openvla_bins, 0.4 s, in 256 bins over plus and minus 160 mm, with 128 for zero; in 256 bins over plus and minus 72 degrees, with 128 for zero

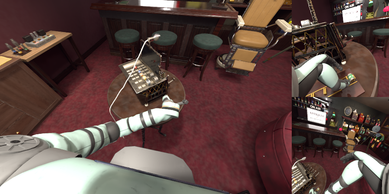R 207 -207 60, -34 26 90, 71 -56 43, 81, tips 13 -10 103, 18 89 104, 3 90 105. L 159 34 651, 50 27 82, 50 69 -53, 19, tips 13 -17 104, 13 -61 105, 6 -37 62. Base. Head 11 52. Camera 588, 0 -61 -79

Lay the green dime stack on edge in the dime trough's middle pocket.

128 128 128 128 128 128 255 128 128 128 128 128 128 128 128 128 139 134 146 128 128 128 47 128 126 128 128 131 127 128 128 128 128 128 128 128 128
